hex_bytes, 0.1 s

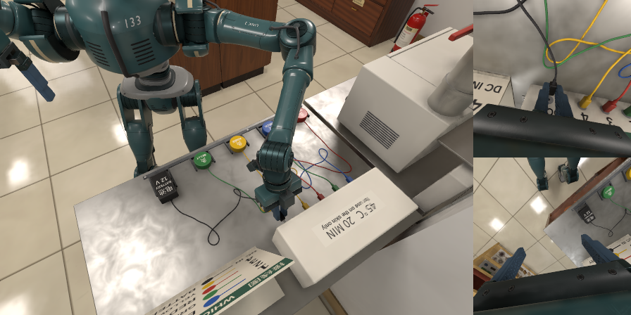R -431 313 359, 0 100 0, 100 0 6, 110. L 112 631 237, 15 96 -25, 87 0 50, 13. Base. Camera 680, -1 83 56, 100 1 0

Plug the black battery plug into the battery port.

8008008008008008000007E47FB809800800800FFF800800800
